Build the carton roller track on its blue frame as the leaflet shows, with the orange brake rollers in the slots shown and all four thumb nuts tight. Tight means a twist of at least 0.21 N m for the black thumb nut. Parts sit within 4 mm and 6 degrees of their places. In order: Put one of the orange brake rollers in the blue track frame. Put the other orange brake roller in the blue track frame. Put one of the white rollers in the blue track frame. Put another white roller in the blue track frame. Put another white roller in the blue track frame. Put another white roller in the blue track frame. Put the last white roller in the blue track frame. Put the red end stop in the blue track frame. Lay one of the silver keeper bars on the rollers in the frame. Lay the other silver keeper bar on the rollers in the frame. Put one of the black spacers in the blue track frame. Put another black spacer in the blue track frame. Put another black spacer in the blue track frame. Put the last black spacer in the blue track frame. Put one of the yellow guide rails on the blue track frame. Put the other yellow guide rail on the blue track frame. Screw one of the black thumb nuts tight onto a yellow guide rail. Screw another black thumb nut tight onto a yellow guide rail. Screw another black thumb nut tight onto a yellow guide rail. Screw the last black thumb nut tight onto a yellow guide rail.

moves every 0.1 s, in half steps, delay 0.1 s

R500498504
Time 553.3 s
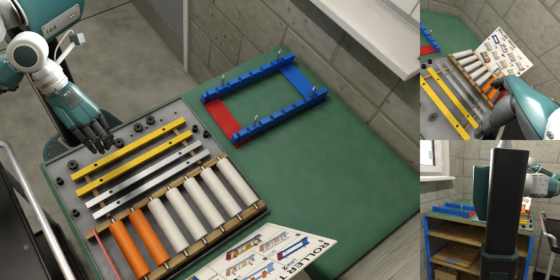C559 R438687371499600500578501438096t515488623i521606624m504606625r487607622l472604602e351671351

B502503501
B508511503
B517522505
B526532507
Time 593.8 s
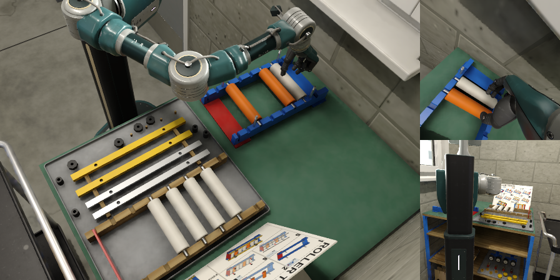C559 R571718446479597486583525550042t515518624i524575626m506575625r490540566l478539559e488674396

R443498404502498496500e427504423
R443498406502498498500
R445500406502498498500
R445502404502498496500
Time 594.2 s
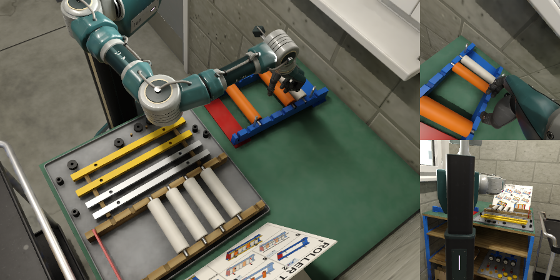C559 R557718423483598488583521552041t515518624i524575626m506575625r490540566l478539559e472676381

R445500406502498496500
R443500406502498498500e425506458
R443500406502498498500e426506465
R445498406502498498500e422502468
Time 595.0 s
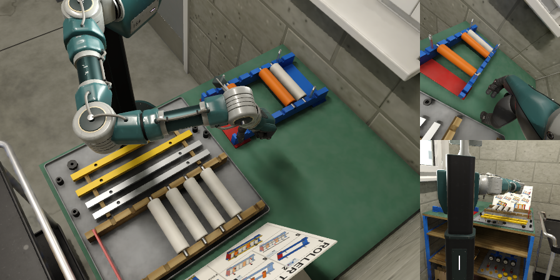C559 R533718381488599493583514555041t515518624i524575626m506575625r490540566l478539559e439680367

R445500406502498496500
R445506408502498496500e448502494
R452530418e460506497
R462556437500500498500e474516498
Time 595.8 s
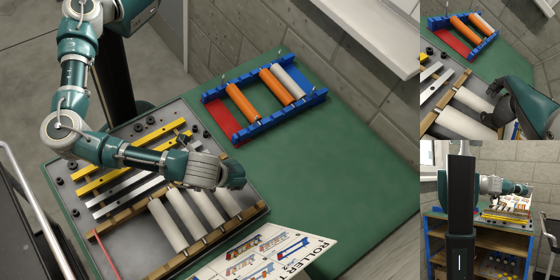C559 R518732357491599495582510556041t515518624i524575626m506575625r490540566l478539559e426684366

hold
R498498502
R498502502
R500518504
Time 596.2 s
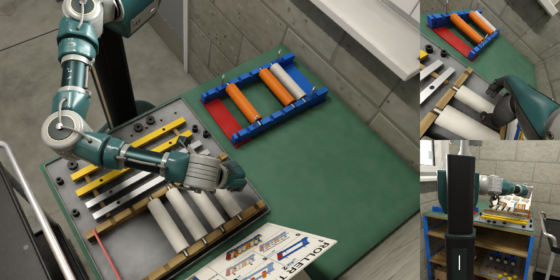C559 R518733357491599495582510556041t515518624i524575626m506575625r490540566l478539559e426685366

R500534504
R500542504
R500536502t500503500i500497500m500497500
R500522504t500505500i500494500m500495500
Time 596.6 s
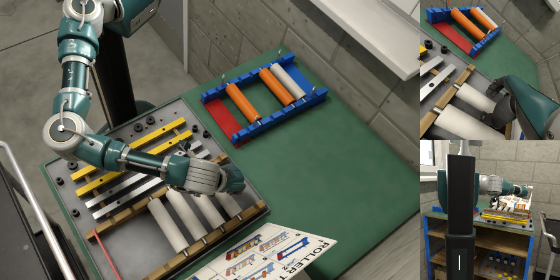C559 R518741357491599495582510556041t515519624i524574626m506574625r490540566l478539559e426688367

R500508504t500505500m500495500
Rt500504500i500494500m500495500
Rt500505499i499497499m500497499
Rt502519495i499491497m500492497r500501498l501500498
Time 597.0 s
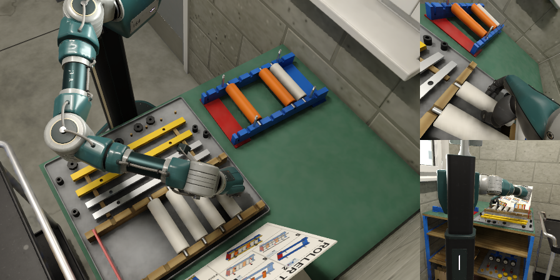C559 R518742357491599495582510556034t515521625i524570626m506570626r490540566l478539559e426688367

Rt503532489i498485495m500486494r500500497
Rt504535487i498483495m500484494l501500497
Rt504535487i498482495m499484494r500500497
Rr500500497l501500498
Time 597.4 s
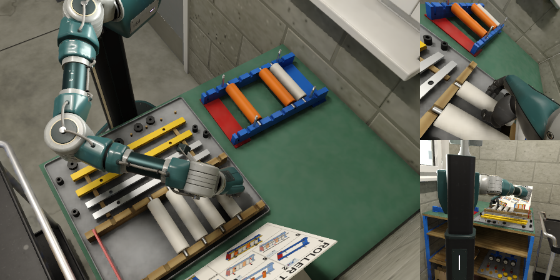C559 R518742357491599495582510556031t515524624i524569625m507570625r490540563l479539557e426688367

R500500504r500500497l500500498
Rr500500497l500500498
hold
R500500504r500501497l500501498
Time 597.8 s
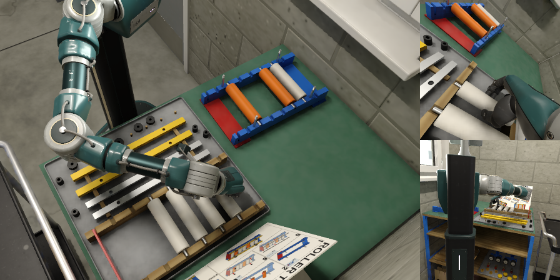C559 R518742357491599495582510556031t515524624i524569625m506570625r490540559l479540554e426688367

hold
R500486504
R500462504r499501499l500501498
R500430504
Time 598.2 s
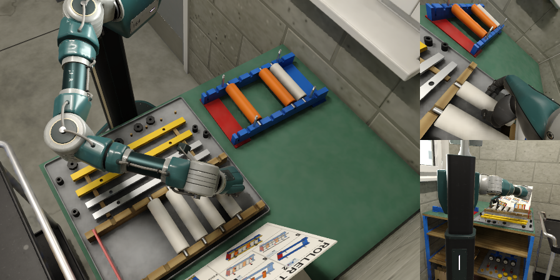C559 R518737357491599495582510556031t515524624i524569625m506570625r490541557l478541552e426687367

R500404504t503533488e504460494
R507398517r500501499
R519406538498500502500
R536434563
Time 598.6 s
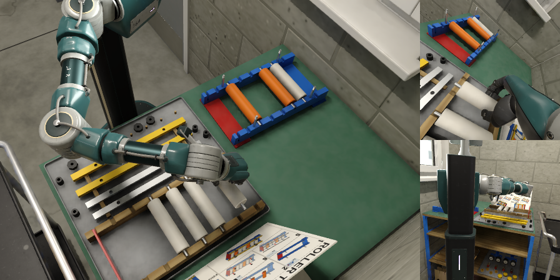C559 R520719361491599494582511556031t515524624i524569625m506570625r490542556l478541551e428680366

R550466582498500504500
R557490592498502504500
R559498597498502504500e557494510
R557498596t504532488i497483495r500501500
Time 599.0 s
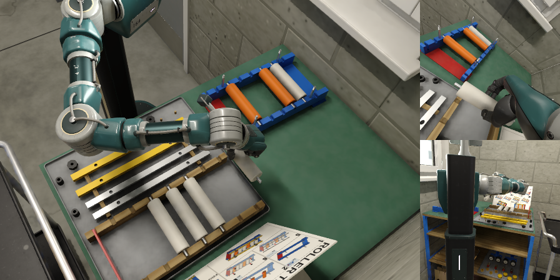C559 R532715378488599493582514555031t515524624i524569625m506570625r490542556l478541551e439678367

R557496596498500502500
R557498596498502504500
R557498596498502504500
R557498596498500502500e576492532
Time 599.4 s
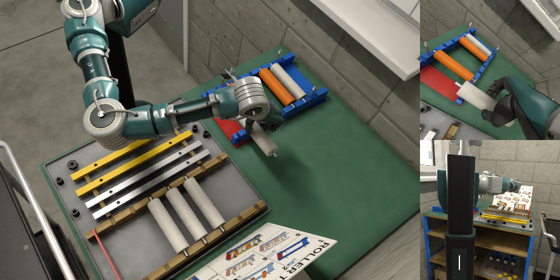C559 R545715398485599492582517554031t515524624i523569625m506569625r490543556l478541551e454677372

R557498596498500502500t504533488i499482495e574488535
R557496596498502502500
R557498594496502504500
R557498596
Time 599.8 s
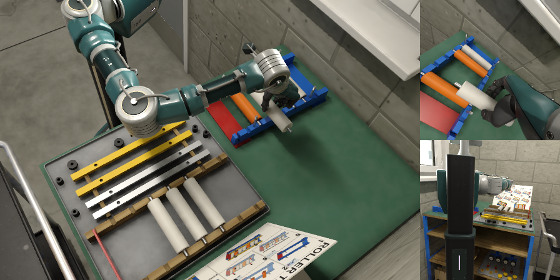C559 R559715420482598489582521553031t515524624i524569625m506569625r490543556l478541551e471675380

R557498596498500502500
R557498596498500502500t503532488m500485494e573484568
R557498596498502502500
R557498596498502502500
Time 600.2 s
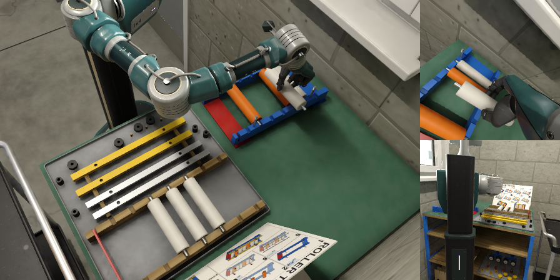C559 R570715438480597488582523552031t515524624i524569625m507570625r490543556l478541551e487672394

R557498594498502504500
R557502596498500504500t503531489i497483495
R555510596496500502500
R546532580496502502500
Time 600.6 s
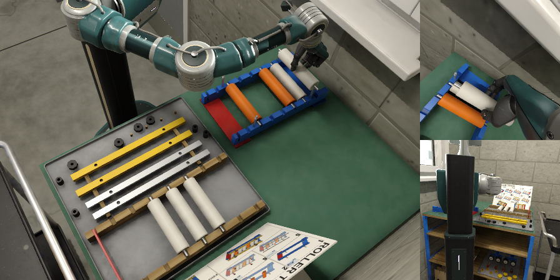C559 R583716458477596487582526551031t515524624i524569625m507570625r490543556l478541551e500671416

R532564552e525510568
R516580527e511522537
R506568506e503532514
R498546500e498528502
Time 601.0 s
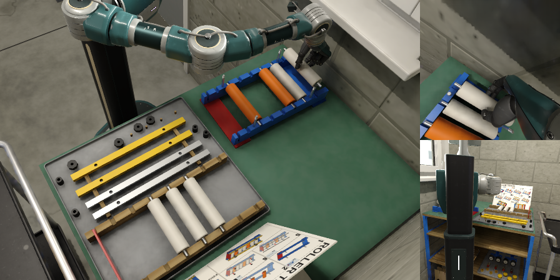C559 R588730465476596486582528550031t515524624i523569625m507570625r490543556l478541551e504675426

Re500510500
hold
hold
hold
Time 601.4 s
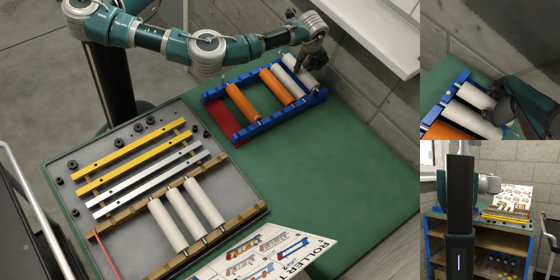C559 R587732465477596486582527550031t515524624i523569625m507570625r490543556l478541551e504676425

hold
hold
R496500500
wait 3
R498510502502500500500t502527492i499486497m499488496
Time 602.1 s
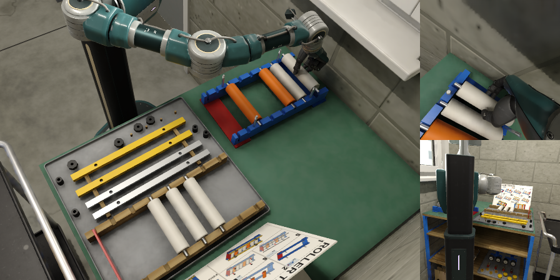C559 R587733465477596486582527550031t515524624i523569625m507570625r490543556l478541551e504677425

R496524502t502523493i499488497m499489496
R496528502t502520494i499489497m499491497
R498524500t501514497i499492498m500493498
R500514502t500505499i500497499m500498499
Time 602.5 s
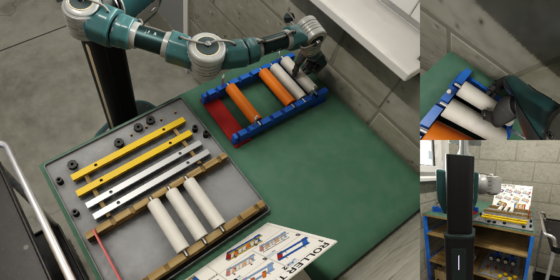C559 R587737465477596487582527551031t515523624i524569625m506570625r490543556l478541551e504680425

R502504504500502500500t500501500i500501500m500501500
Rt500499500i500502500
R500498502500498500500i500502500m500502500
Rt500499500i500503500m500503500
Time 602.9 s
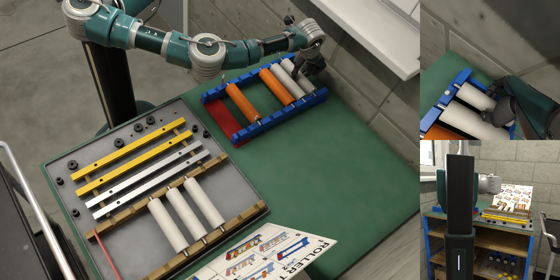C559 R588738465477596487582527551036t515520624i524571625m506571625r490543556l478541551e504680427

Rt500496499i500504500m500505500r500499501l500499501
Rt500497500m500502500r500500503l501498503
Rm500501500r500499504l500498505
Rt500499500r500497504
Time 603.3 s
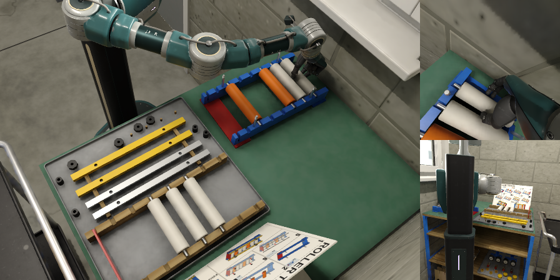C559 R588739465476596487582527551042t515518624i524575625m506575625r490542558l478540553e504680427

R496498500r500498506l500500502
R496494500t501500500i500499500l500501503
R496472500
R496446500r500500502
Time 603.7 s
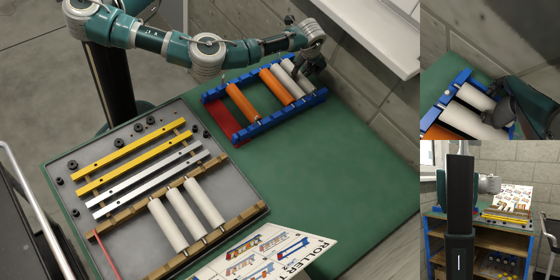C559 R588738465476596487582527551042t515518624i524575625m506575625r490540564l478540557e504679426

R491420491t500501500l501500501
R482408479t499500500i500501500m500501500
R464428449500500498500
R445458424502500496500l500499501
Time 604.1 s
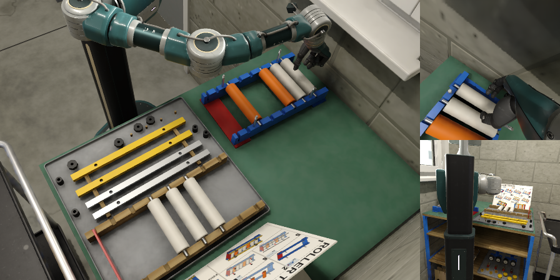C559 R585721462477596486582527551041t515519624i524575625m506575625r490540566l479540558e501672418

R434482409
R433496407502498498500
R434502409502498498500
R434502409502498498500e428490413
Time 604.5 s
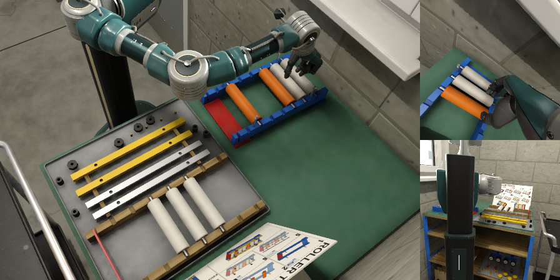C559 R572718443480597488582523552042t515518624i524575625m506575625r490540566l478539559e488674396

R434502409502498498500e424488420
R435498407502500498500e419500428
R436502409502500498500e420514438
R436500411502500498500e418510444
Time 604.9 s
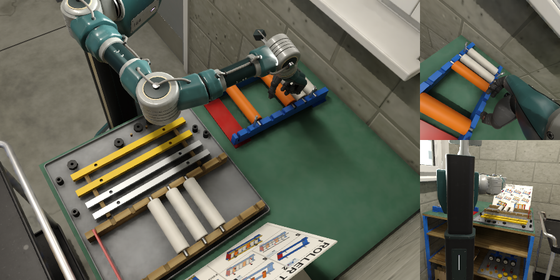C559 R557718421483598490583520553042t515518624i524575625m506575625r490540566l478539559e471673380

R436500411502498498500e419510452
R436498409502498498500e419510458
R436498409502498498500e418508464
R436502411502500498500e422510470
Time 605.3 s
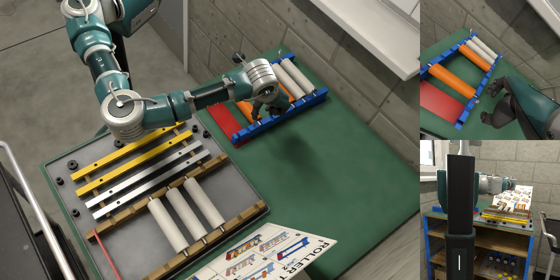C559 R545718404485598491582518554042t515518624i524575625m506575625r490540566l478539559e453675371

R436500411500500498500e424508476
R436500411500498498500e425508480
R436500409502498496500e427506485
R436500409e431508489
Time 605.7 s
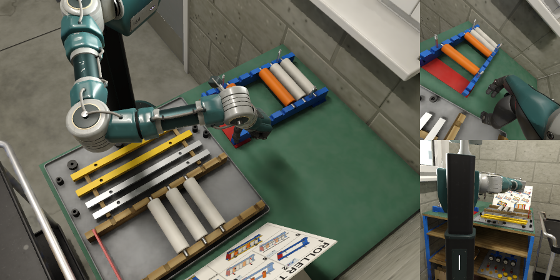C559 R529719382487599493582515555042t515518624i524575625m506575625r490540566l478539559e436676366

R436498411502500498500e440498492
R438500411502500498500
R438498409500498496500
R438506413500498496500
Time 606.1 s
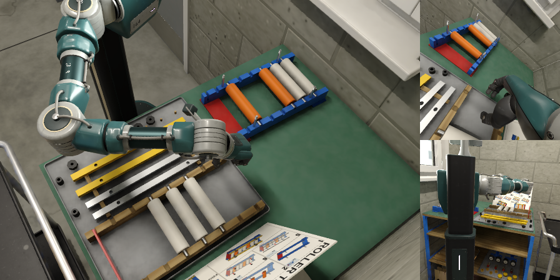C559 R517719364489599494582512555042t515518624i524575625m506575625r490540566l478539559e423677365

R445530424
R456556441502500500500
R476562466
R493554489
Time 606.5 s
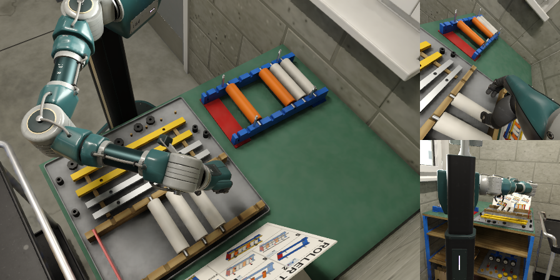C559 R506728349491599496582510556042t515518624i524575625m506575625r490540566l478539559e417680366

R500530502
hold
hold
hold
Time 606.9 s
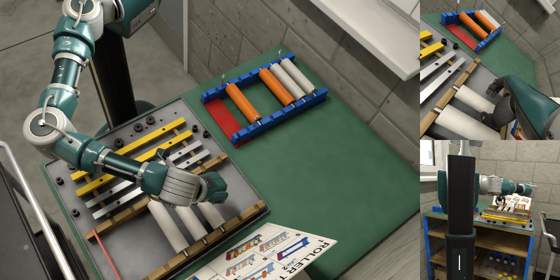C559 R506732349491599495582510556042t515518624i524575625m506575625r490540566l478539559e417682366

hold
R502498504
Re502494500
R502498504
hold
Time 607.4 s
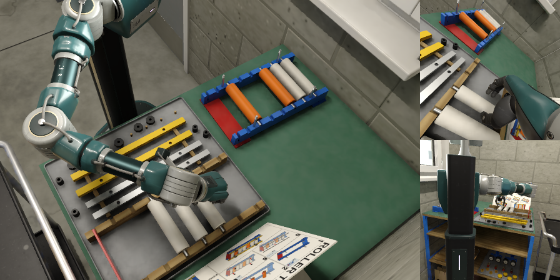C559 R507732349491599495582510556042t515518624i524575625m506575625r490540566l478539559e418680366

hold
hold
R498518504
R498536504498500498500
R498544504
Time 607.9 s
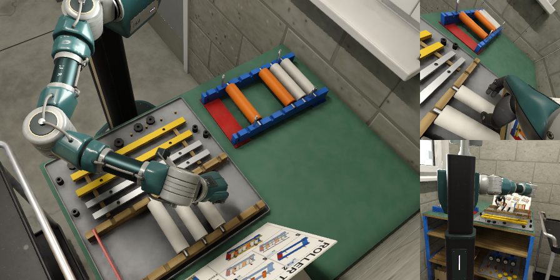C559 R506736349491599495582510556042t515518624i524575625m506575625r490540566l478539559e417682366

R500536504t500502500i500497500m500497500
R500522504t500508500i500495500m500492500
R500508504t500510500i500495500m500493500
R500500502t500504500i500495500
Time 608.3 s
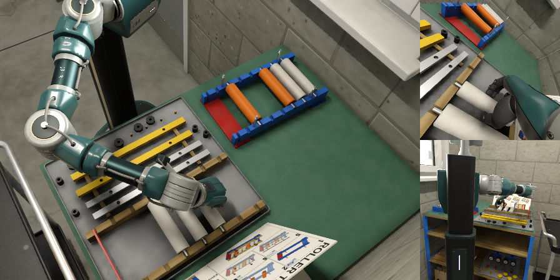C559 R506742349492599495582510556034t515522624i524571625m506571626r490540566l478539559e417684366

Rt501505499i499497499m500497499
Rt502518495i499491498m500491497r500501498l501500498
Rt503531489i498486496m500485494r500500497
Rt503535487i498483495m499483493l501501497
